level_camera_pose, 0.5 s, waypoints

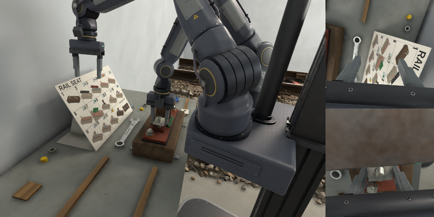R 15 384 715, 0 100 0, 97 0 -22, 47. L -266 202 703, -1 99 -13, -100 0 5, 72. Base. Camera 514, 3 42 91, 100 -8 0
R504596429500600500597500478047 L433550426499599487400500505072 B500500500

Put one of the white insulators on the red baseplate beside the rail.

R504601429500600500597500478037
